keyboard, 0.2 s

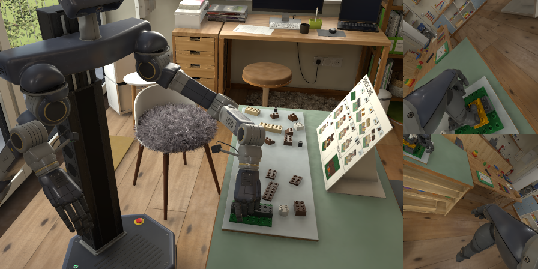R -336 706 764, 0 100 0, 77 0 -64, 96, tips 15 -12 123, 21 106 124, 4 106 125, -13 107 122, -28 104 102. L 114 804 879, 2 100 2, 16 -2 99, 33, tips 15 -14 108, 15 -81 110, 6 -44 74, -10 -40 66, -22 -39 59. Base. Camera 1601, 0 51 86, 100 0 0

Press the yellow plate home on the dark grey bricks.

L> r4 s1 thumb 0 0 1
